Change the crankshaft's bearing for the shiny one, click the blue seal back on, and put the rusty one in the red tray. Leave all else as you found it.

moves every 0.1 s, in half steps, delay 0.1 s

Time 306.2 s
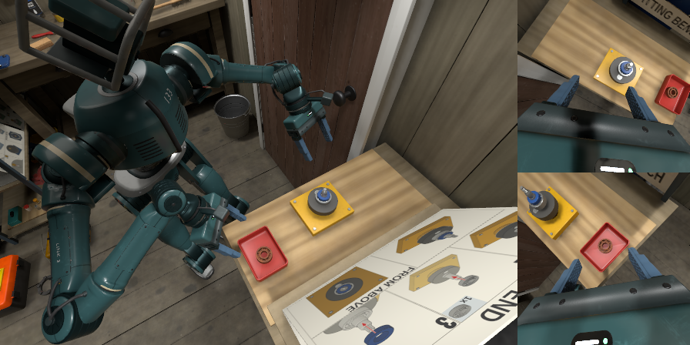C554 R476659316556583493487500401085e396643273 L532650376540583461430500428085e511647460

hold
hold
hold
hold
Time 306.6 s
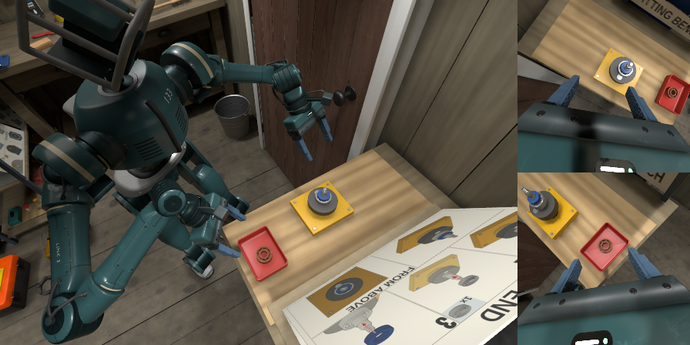C554 R476659316556583493487500401085e396643273 L532650376540583461430500428085e511647460

done
